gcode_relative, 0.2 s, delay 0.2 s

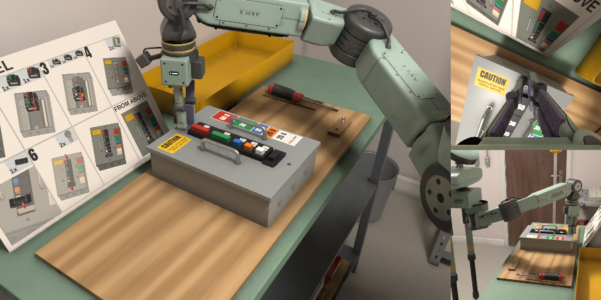R 763 -10 105, 0 1 -100, 35 -94 -1, 8. Base. Camera 300 608 548, 42 -71 -56, -86 -50 0

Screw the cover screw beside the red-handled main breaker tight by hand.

G91 G1 X-0.2 Y2.4 Z-0.1 A-0.1 B-0.1 C17.2 S12.6
